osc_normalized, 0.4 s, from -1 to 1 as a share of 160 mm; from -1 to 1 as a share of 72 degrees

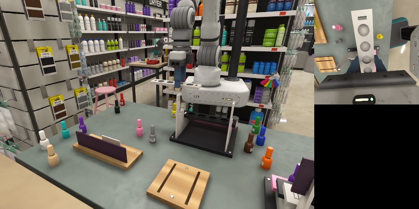R 424 -94 190, 0 0 -100, -98 18 0, 44. Base. Camera 1072 13 366, -88 -27 -38, -29 96 -1

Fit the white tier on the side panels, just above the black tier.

[0.300, 0.418, 0.256, -0.002, -0.005, -0.007, 0.38, 0.000, 0.000, 0.000]
